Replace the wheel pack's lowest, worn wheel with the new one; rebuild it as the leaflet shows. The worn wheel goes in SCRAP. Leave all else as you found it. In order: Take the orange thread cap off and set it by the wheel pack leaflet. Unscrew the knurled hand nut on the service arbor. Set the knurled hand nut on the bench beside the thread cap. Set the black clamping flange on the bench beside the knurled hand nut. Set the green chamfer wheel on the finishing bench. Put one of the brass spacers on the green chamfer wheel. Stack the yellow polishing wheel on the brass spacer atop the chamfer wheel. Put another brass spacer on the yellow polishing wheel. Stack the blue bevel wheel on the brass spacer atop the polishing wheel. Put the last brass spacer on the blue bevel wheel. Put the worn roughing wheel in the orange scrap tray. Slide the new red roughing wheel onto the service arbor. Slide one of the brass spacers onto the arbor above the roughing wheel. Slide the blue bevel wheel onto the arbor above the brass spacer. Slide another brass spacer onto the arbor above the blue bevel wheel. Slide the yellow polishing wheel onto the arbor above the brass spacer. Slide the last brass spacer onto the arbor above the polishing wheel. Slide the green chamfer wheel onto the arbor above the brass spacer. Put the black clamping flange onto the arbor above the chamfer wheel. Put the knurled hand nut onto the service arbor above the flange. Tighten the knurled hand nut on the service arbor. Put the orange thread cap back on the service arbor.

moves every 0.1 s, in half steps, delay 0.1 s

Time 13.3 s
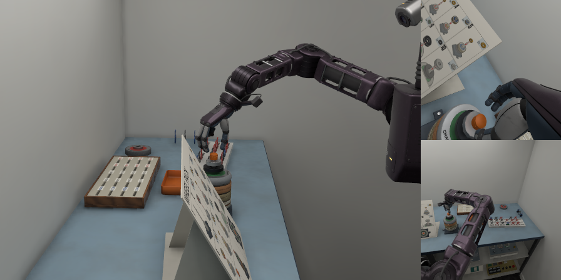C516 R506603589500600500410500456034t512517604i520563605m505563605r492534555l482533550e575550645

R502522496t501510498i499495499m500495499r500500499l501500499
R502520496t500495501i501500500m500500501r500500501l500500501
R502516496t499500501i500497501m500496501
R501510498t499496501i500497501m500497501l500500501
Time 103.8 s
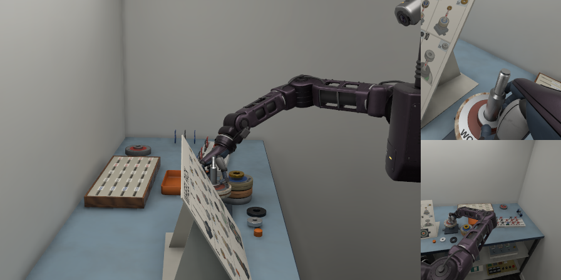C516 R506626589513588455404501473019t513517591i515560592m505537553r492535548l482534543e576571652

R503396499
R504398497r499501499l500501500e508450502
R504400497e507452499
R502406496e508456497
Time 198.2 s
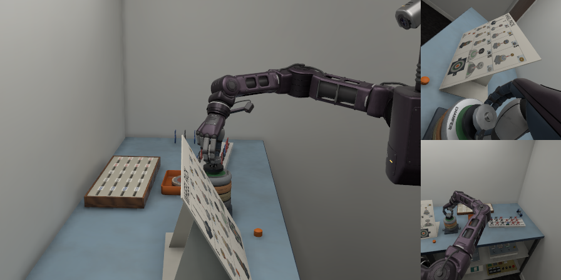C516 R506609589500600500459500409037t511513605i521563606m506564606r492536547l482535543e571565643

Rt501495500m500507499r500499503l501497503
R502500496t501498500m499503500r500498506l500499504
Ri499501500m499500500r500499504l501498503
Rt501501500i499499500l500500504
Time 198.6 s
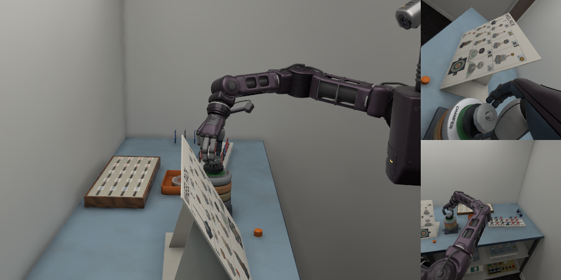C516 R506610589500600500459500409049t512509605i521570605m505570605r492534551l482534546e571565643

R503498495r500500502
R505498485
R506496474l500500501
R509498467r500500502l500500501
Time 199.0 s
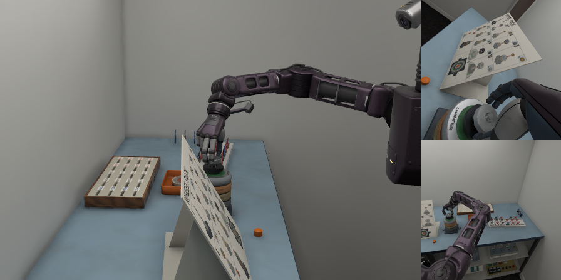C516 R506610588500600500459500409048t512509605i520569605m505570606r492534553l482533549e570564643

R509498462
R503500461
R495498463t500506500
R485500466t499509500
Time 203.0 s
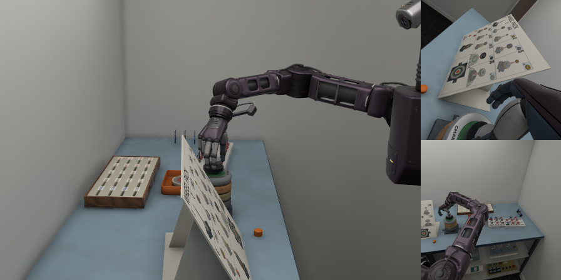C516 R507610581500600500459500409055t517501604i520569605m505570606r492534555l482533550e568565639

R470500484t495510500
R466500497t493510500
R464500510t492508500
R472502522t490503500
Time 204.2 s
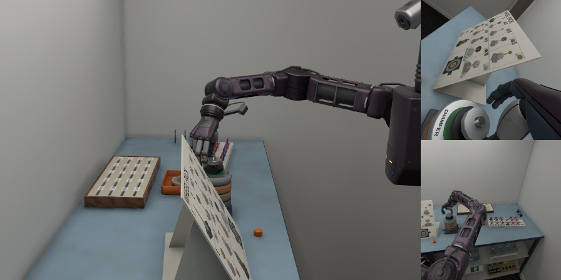C516 R503611587500600500459500409052t505504604i520569605m505570606r492534555l482533550e569565640

R524500476t506502501
R512500470t506506501
R504500469t504507500
R494500466t503510500
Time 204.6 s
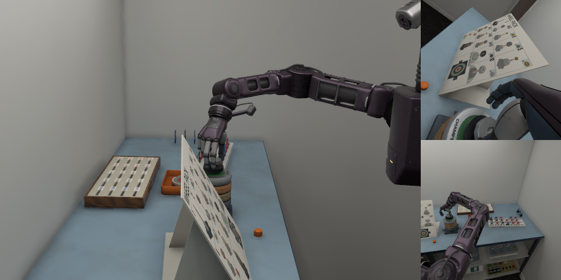C516 R507611583500600500459500409057t513500604i520569605m505570606r492534555l482533550e569565640

R483500470t501512500
R473500477t498512500
R467500489t494512500
R465500504t492509499
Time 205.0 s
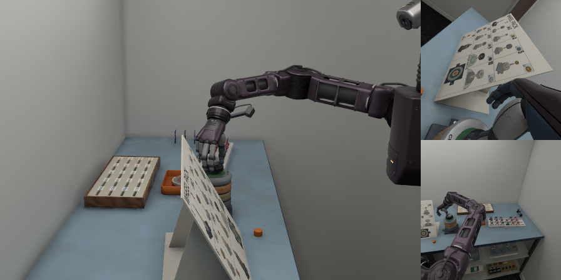C516 R504610578501600500459500409045t521512604i520569605m505570606r492534555l482533550e566566635

R468500516t491504499
R478502527t490498500
R489502533t490494500
R501504536t492490501e508498517
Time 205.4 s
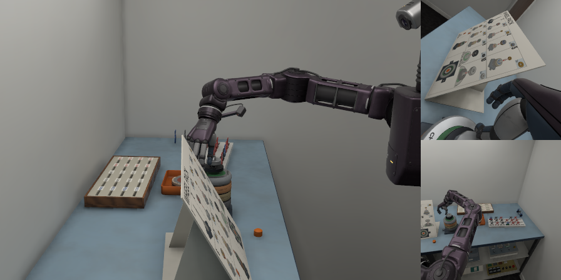C516 R499610580500600500459500409035t514522603i520569605m505570606r492534555l482533550e565567633

R511504534t495486501
R523502531t499483502
R532502526t504484501
R536500521t507487501
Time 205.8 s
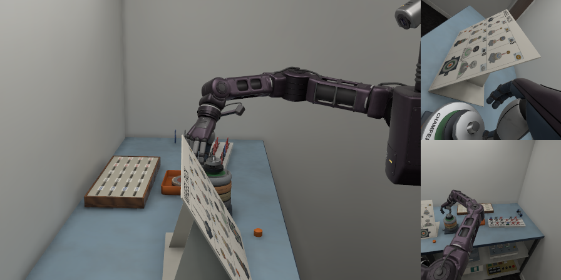C516 R500611586500600500459500409045t503511604i520569605m505570606r492534555l482533550e568566639

R534498516t509493500
R523498508t505502501
Rt502506501
Rt501506500
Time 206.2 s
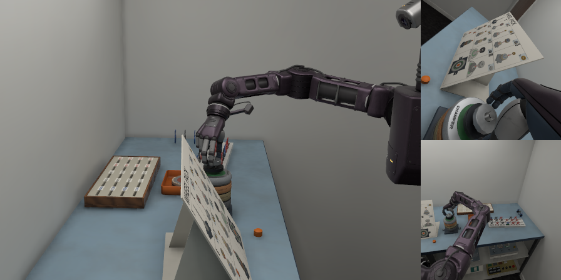C516 R506611589500600500459500409053t512504604i520569605m505570606r492534555l482533550e571566643

hold
hold
R502498486
R506498474
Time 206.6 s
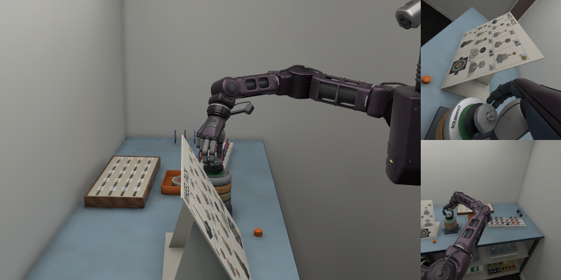C516 R506611589500600500459500409048t513509604i520569605m505570606r492534555l482533550e571566643

R508498464
R508498464
R504498462
R498498462t501507501
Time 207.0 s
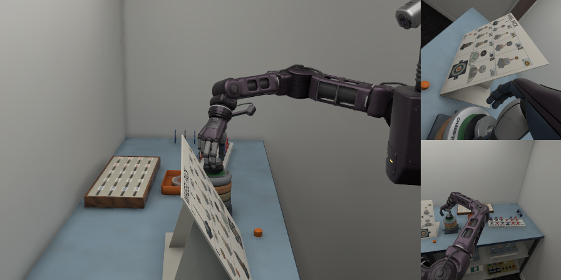C516 R507611583501600500459500409055t513502604i520569605m505570606r492534555l482533550e569565641

R487498465t500509501
R477500474t498512501
R470500484t495512500
R467502496t491510499e485502471
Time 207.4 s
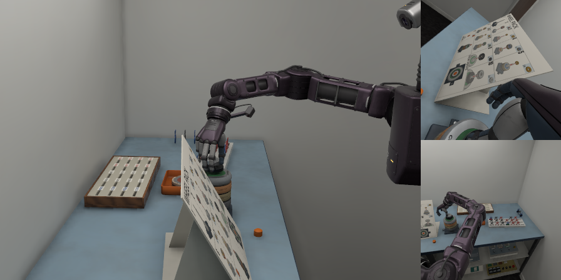C516 R504610577501600500459500409044t520513605i520569605m505570606r492534555l482533550e566566636

R466502511t490506499
R473502520t489501499
R483502527t491496500
R494502532t493492500
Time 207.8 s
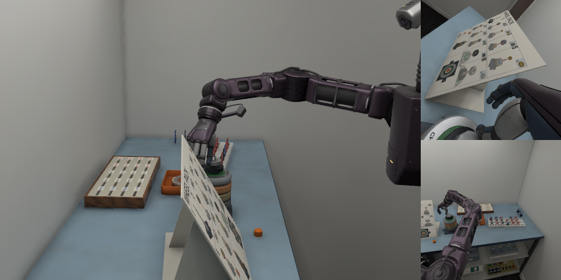C516 R499610580500600500459500409036t511521603i520569605m505570606r492534555l482533550e565566632

R504502533t496489501
R514502531t499487501
R525502523t502486501
R531500514t505487501
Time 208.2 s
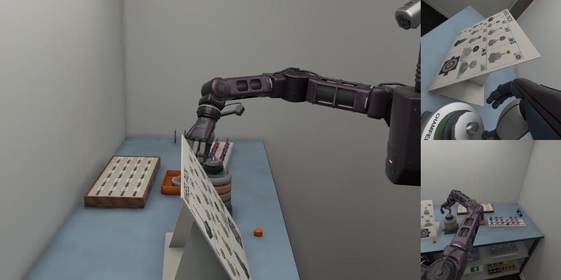C516 R500611586500600500459500409044t504513604i520569605m505570606r492534555l482533550e567567637

R534500503t508490500
R533500491500500500500t510494500
R527500480t509499500
R519500474t506502500
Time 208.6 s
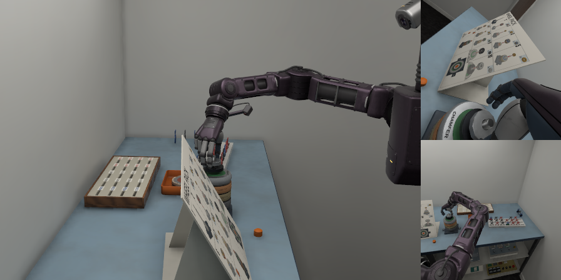C516 R506611585500600500459500409055t513501604i520569605m505570606r492534555l482533550e570566641

R510500469t504504501e497490492
R500500467t501505501
R490498469t499507501
R481500474t498510500
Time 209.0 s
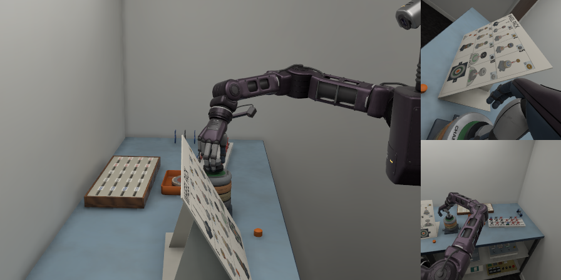C516 R506611580500600500459500409056t518501604i520569605m505570606r492534555l482533550e568565639

R473500483t495511500
R468500494t493510500
R466500506t492508500
R469500519t490503500
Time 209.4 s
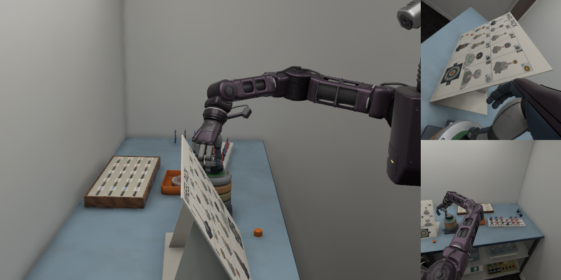C516 R501611578500600500459500409040t522517604i520569605m505570606r492534555l482533550e565566633

R478502527t488499500
R488504536t486494500
R501506536t488490500
R512504536t491485500
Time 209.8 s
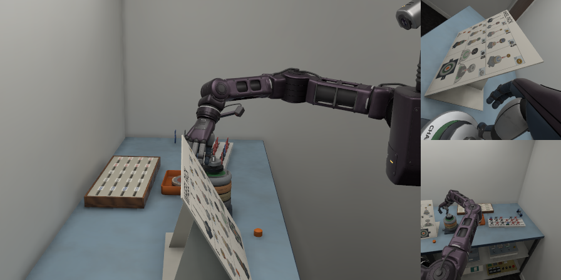C516 R499611582500600500459500409031t512526602i520569605m505570606r492534555l482533550e565567634

R521504532t493479501
R528502524t500480501
R528500526t504483501e518492533
R520498529t507491500
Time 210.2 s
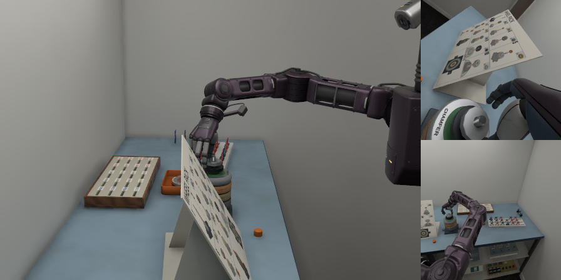C516 R503611588500600500459500409054t505503604i520569605m505570606r492534555l482533550e569567640

R515498516t507503501
R519500498t506508501
R516498490
Rt502505500
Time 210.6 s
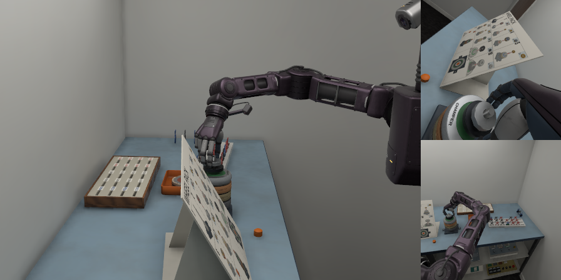C516 R505611589500600500459500409050t512507605i520569605m505570606r492534555l482533550e571566643

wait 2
R502500496
Rt500505500i500495500m500495500
hold
Ri500495500m500494500
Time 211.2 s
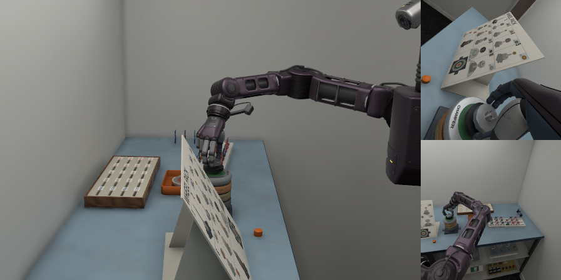C516 R506611589500600500459500409041t513513604i520566605m505566606r492534555l482533550e571566643

Rt500504500i500495500m500494500
Rt500504500i500495500m500494500
Rt500499500i500499500m500499499
Rt501514497i499494498m500493497r500500499l501500499
Rt502528492i499487497m500487495r500500498l500500498
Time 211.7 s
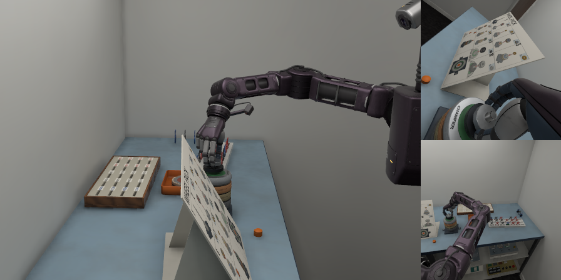C516 R506611589500600500459500409035t513515604i520563605m505562605r492534555l482533550e571566643

Rt504537486i498481495m500482493l501500498
Rm499482493r500500498l500500498
Rt503536485i498480494m499480492r500500498l501500498
Rr500500498
R501498498r500500498l500500498
hold
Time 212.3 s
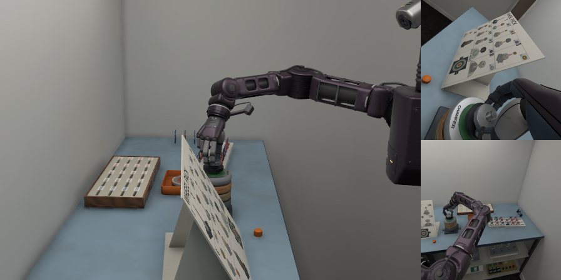C516 R506611589500600500459500409031t513518604i521561605m505562605r492534550l482533545e571566643

Rr500500498l500500498
R501498498500504500500
R501498498500530500500r500501498l500501498
R501498498500556500500
R501498498499574502500e522444515
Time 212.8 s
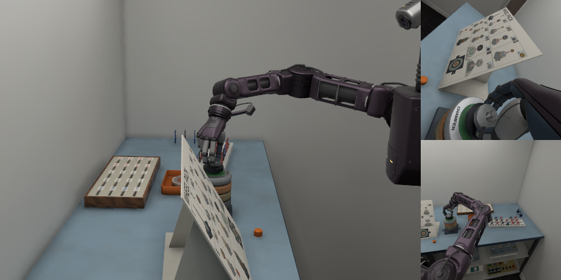C516 R506611589501600500445501417031t510517604i522561605m505562605r492535548l482534543e572563645

R500498500499580502500t507536485i496482495m499479492r499501499l500501499
R500498500499582502500
R497498501500578500500
R498498504500562500500t513536485r500501499
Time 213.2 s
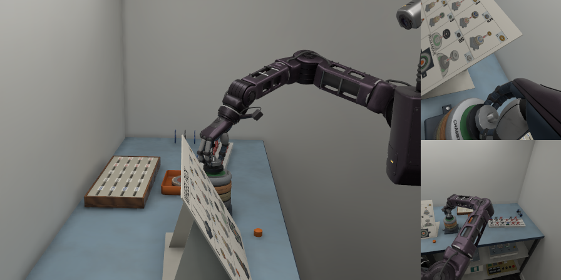C516 R506611588500600500411500454031t504518603i521559605m506563605r491535547l482535543e575551643

R500500500500500500500
Rt519536485m499477491
hold
hold
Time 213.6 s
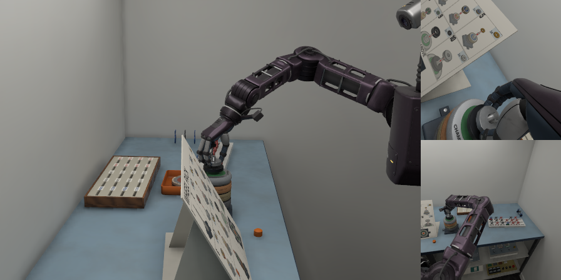C516 R506611588500600499412500453031t507518604i521559605m507563605r492536547l482535542e575551644

Rt516537484i496483494
Rt516536485
Rt509518496i498492498m498489497
Rt499500500i500500501m500500501
Rt499498500i500502500m500502500
Rt500496500i500504500m501504500
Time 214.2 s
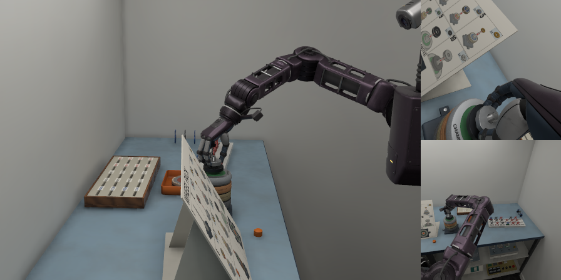C516 R506611588500600499412500453035t506515604i522561606m507565606r492536547l482535542e575551644

Rt503489499i500511499m500510499r500499502l500499502
Rt505491500i499511499m499509499r500499503
Rt504496501i498506500m498502500r500497504l500498505
Rt503501501i498500500m498497500r500499505l500500503
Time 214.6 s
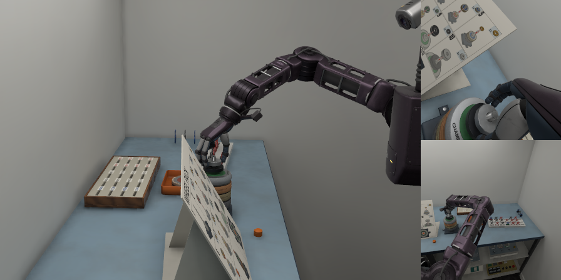C516 R506612589500600500411500454053t510507604i521571605m507573605r492535549l482534544e575551644

Rl500500502
Ri500498500r500500503l501500501
Rt501501500l500500501
Rr500500502l500500501
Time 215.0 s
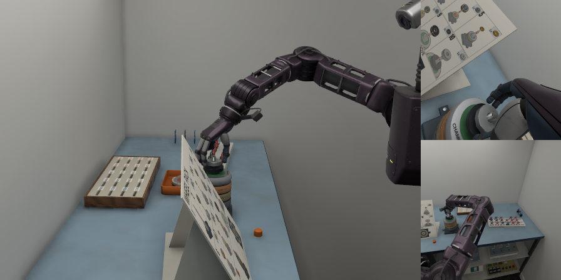C516 R506612589500600500411500454048t512509605i520569605m505570605r492534555l482534548e575551643

Rl500500501
Rl500500501
Rl501499502
Rl500500501
hold
R504496497l500500501
R504484497
R502468496t500502500i500499500m500499500
R505446494500502500500t500501500
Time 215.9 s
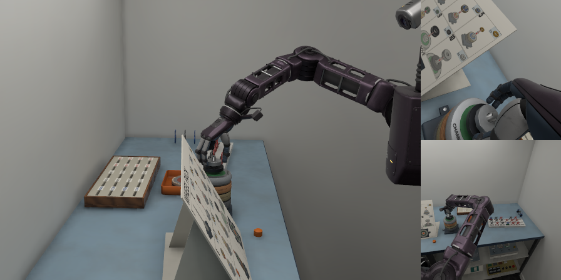C516 R506609589500600500411500454048t512509605i520569605m505570605r492534555l482533550e575550644

R511436485500506500500t500501500
R528446469500514500500t501507499i500496500m500496499r500500499l501500499
R544468452500522500500t500501500i500499500m500499500r500499500e512446475
R561486436502532501500t501513499i499493500m500493499r500500499
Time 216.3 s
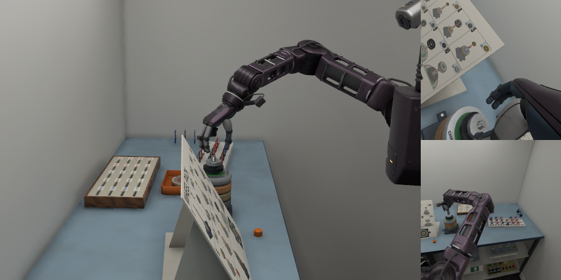C516 R509600585500600499409500459041t513513604i520567605m505567605r492534555l482533550e577543641

R570496425500538500500t500500501i500499500m500499500r500500501
R576502418500540500500t501512498i499494499m500494499r500501499
R575510420500540500500t499498500i501500500m500501500r500500501l500500501
R571530423500538500500t500506499i500497500m500497500r500500499l499500500
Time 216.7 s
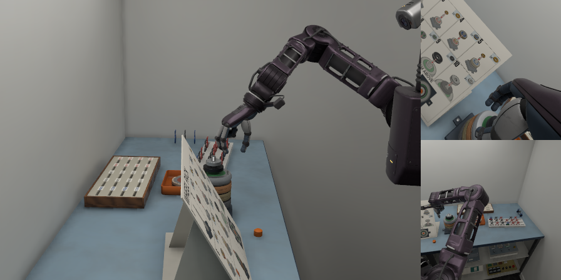C516 R524600570500600500401500486028t513521604i519562605m505562604r492534555l483533550e577533630

R562554434501534498500t499497501i500501501m500501501r500500501e464510430
R545582450499524497500t500503500i500498500m500498500r500500499l500500499e454540443
R528602469498516499500t500496500i500499500m500499500r500500501l501500500
R514614484t500497500i500499500m500499500
